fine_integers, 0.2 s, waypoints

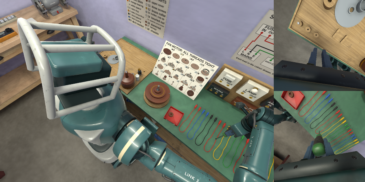R 401 -508 272, 0 0 -100, 89 -46 0, 29. L 319 546 104, -1 -1 -100, 37 -93 0, 17. Base. Camera -10 -288 928, 36 37 -85, 67 -74 -3
40107,-50787,27162,-26781,-16374,28,2882,31939,54576,10421,30804,5942,-120,1680,0,0,0

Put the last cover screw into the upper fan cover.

40087,-50803,27218,-26782,-16374,28,37,32821,58538,8991,29424,11085,42,1680,0,-1,1
